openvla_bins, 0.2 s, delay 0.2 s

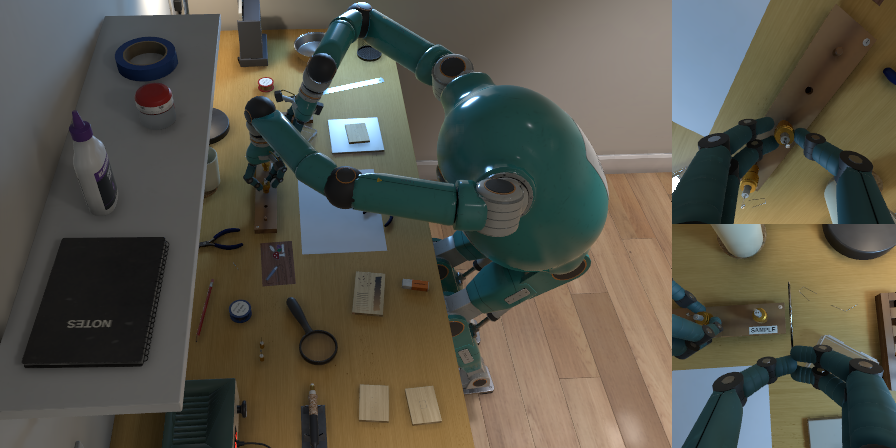R -125 -230 1851, -39 65 66, -6 -73 68, 0, tips 0 4 134, 12 15 135, -12 14 135. L -182 -106 1799, -2 67 74, -84 39 -38, 17, tips 0 19 145, 12 -19 147, -12 -12 147. Base. Camera 1294, 1 -68 -73

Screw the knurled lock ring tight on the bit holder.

128 128 128 128 128 128 0 128 128 128 128 128 128 128 128 128 128 128 128 129 72 67 28 128 128 128 128 128 128 128 128 128 128 128 128
